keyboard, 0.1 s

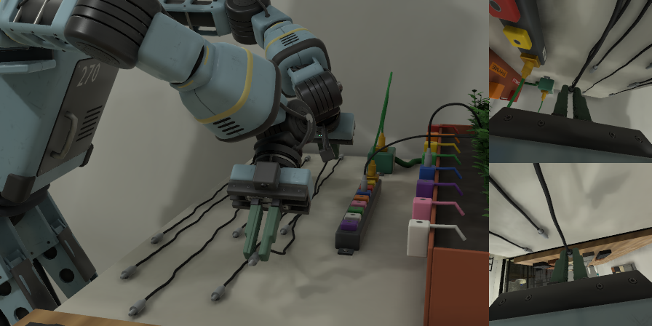R 17 316 874, -21 67 -71, 96 0 -28, 10. L 180 300 1420, 21 67 71, -96 0 29, 11. Base. Camera 386, 0 22 98, 100 0 0

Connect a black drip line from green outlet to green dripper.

R> d6 r21 w4 i2 e1 x10 L> d2 r25 s6 k3 q2 j1 x11
